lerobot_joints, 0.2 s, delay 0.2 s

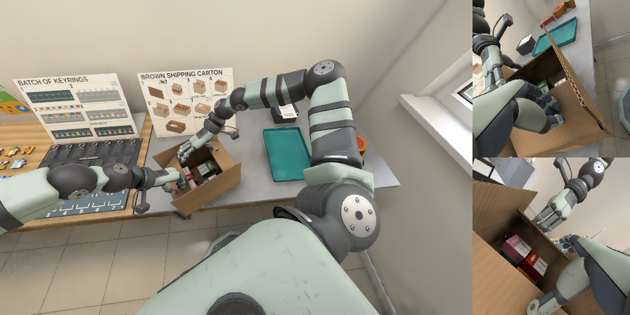R joints 110 44 51 101 16 -38 -102, 451 -92 149, -12 24 -96, 2 97 24, 81, tips 13 -32 88, 18 110 90, 3 110 91, -11 111 87. L joints 116 33 55 121 27 -10 -72, 377 28 144, -18 1 -98, -26 96 6, 6, tips 13 -29 105, 18 -48 105, 3 -46 104, -10 -50 102. Torso joints 724. Base. Head -32 58. Camera 112 -38 662, 44 -28 -85, -54 -84 0
{"right_j1.pos": 109.7, "right_j2.pos": 43.8, "right_j3.pos": 51.5, "right_j4.pos": 100.7, "right_j5.pos": 15.7, "right_j6.pos": -38.3, "right_j7.pos": -102.3, "right_grip.pos": 100, "right_thumb_x.pos": 12.7, "right_thumb_y.pos": -31.6, "right_thumb_z.pos": 88.5, "right_index_x.pos": 18.0, "right_index_y.pos": 110.2, "right_index_z.pos": 89.6, "right_middle_x.pos": 3.3, "right_middle_y.pos": 110.4, "right_middle_z.pos": 90.9, "right_ring_x.pos": -10.9, "right_ring_y.pos": 111.0, "right_ring_z.pos": 87.3, "left_j1.pos": 116.3, "left_j2.pos": 33.3, "left_j3.pos": 55.5, "left_j4.pos": 121.2, "left_j5.pos": 27.1, "left_j6.pos": -10.1, "left_j7.pos": -71.9, "left_grip.pos": 7, "left_thumb_x.pos": 12.8, "left_thumb_y.pos": -28.8, "left_thumb_z.pos": 104.6, "left_index_x.pos": 17.9, "left_index_y.pos": -48.3, "left_index_z.pos": 104.9, "left_middle_x.pos": 3.1, "left_middle_y.pos": -46.2, "left_middle_z.pos": 104.0, "left_ring_x.pos": -10.2, "left_ring_y.pos": -50.0, "left_ring_z.pos": 101.9, "t1.pos": 723.8, "forward.pos": 0.0, "left.pos": 0.0, "turn_left.pos": 0.0, "pan.pos": -32.4, "tilt.pos": 58.4}

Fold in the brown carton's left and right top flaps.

{"right_j1.pos": 108.0, "right_j2.pos": 33.6, "right_j3.pos": 48.9, "right_j4.pos": 98.8, "right_j5.pos": 18.4, "right_j6.pos": -31.0, "right_j7.pos": -101.1, "right_grip.pos": 100, "right_thumb_x.pos": 11.7, "right_thumb_y.pos": -30.7, "right_thumb_z.pos": 89.5, "right_index_x.pos": 17.9, "right_index_y.pos": 110.0, "right_index_z.pos": 89.7, "right_middle_x.pos": 3.4, "right_middle_y.pos": 110.3, "right_middle_z.pos": 91.3, "right_ring_x.pos": -10.8, "right_ring_y.pos": 111.1, "right_ring_z.pos": 87.3, "left_j1.pos": 111.5, "left_j2.pos": 29.2, "left_j3.pos": 54.5, "left_j4.pos": 118.7, "left_j5.pos": 24.7, "left_j6.pos": -6.1, "left_j7.pos": -72.9, "left_grip.pos": 13, "left_thumb_x.pos": 12.8, "left_thumb_y.pos": -28.2, "left_thumb_z.pos": 104.7, "left_index_x.pos": 17.4, "left_index_y.pos": -51.2, "left_index_z.pos": 105.7, "left_middle_x.pos": 3.0, "left_middle_y.pos": -54.2, "left_middle_z.pos": 106.2, "left_ring_x.pos": -10.2, "left_ring_y.pos": -50.6, "left_ring_z.pos": 101.9, "t1.pos": 723.6, "forward.pos": -0.1, "left.pos": 0.0, "turn_left.pos": 0.0, "pan.pos": -32.4, "tilt.pos": 58.4}
